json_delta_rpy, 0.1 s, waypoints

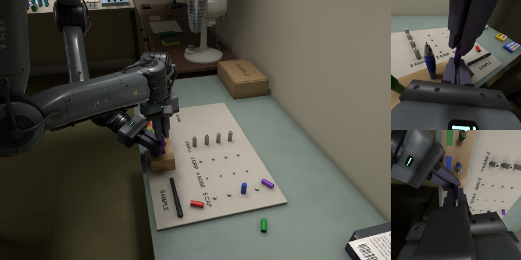R 214 -72 912, 0 0 -100, 94 33 0, 12. L 206 -67 859, 76 -55 -34, -59 -81 0, 11. Base. Camera 176 -724 1409, 17 78 -60, 98 -20 0

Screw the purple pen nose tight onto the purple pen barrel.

{"right": {"position": {"x": 0.5, "y": 0.0, "z": -0.6}, "rotation": {"roll": 0.0, "pitch": 0.0, "yaw": -38.7}, "grip": 0.08}, "left": {"position": {"x": 0.4, "y": -0.5, "z": -0.1}, "rotation": {"roll": 0.1, "pitch": 0.2, "yaw": 0.5}, "grip": 0.00}, "base": {"forward": -0.2, "left": 0.5, "turn_left": 0.0}}
